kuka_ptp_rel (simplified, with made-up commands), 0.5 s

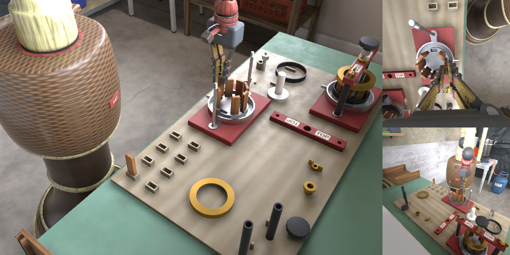R joints -11 13 38 99 0 29 -57, 518 98 900, 0 0 -100, -93 37 0, 8. Torso joints 265. Camera 663 -780 1530, -19 70 -69, 96 26 0

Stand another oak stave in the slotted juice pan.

PTP_REL {A1 0.14, A2 0.65, A3 0.37, A4 -0.25, A5 -0.01, A6 -0.76, A7 -0.14}
GRIP(0.0)
